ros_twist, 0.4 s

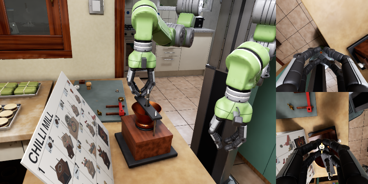R 548 46 196, 0 0 -100, -88 48 0, 1, tips 18 -9 147, 18 9 147, -18 8 147, -18 -9 147. L 435 329 116, 0 0 -100, 59 -81 0, 4, tips 18 10 147, 18 -10 147, -18 -10 147, -18 10 147. Base. Camera 935 569 490, -53 -74 -42, -82 57 5

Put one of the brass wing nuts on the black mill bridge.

right_twist: {linear: {x: 0.000, y: 0.000, z: 0.000}, angular: {x: 0.00, y: 0.00, z: 0.00}}
right_gripper: {position: 0.013}
right_thumb: {thumb_x: 0.000, thumb_y: -0.019, thumb_z: 0.000}
right_index: {index_x: 0.000, index_y: 0.018, index_z: 0.000}
right_middle: {middle_x: 0.000, middle_y: 0.018, middle_z: 0.000}
right_ring: {ring_x: 0.000, ring_y: -0.018, ring_z: 0.001}
left_twist: {linear: {x: 0.000, y: 0.000, z: 0.000}, angular: {x: 0.00, y: 0.00, z: 0.00}}
left_gripper: {position: 0.004}
left_thumb: {thumb_x: 0.000, thumb_y: 0.000, thumb_z: 0.000}
left_index: {index_x: 0.000, index_y: 0.000, index_z: 0.000}
left_middle: {middle_x: 0.000, middle_y: 0.000, middle_z: 0.000}
left_ring: {ring_x: 0.000, ring_y: 0.000, ring_z: 0.000}
cmd_vel: {linear: {x: 0.000, y: 0.000}, angular: {z: 0.000}}
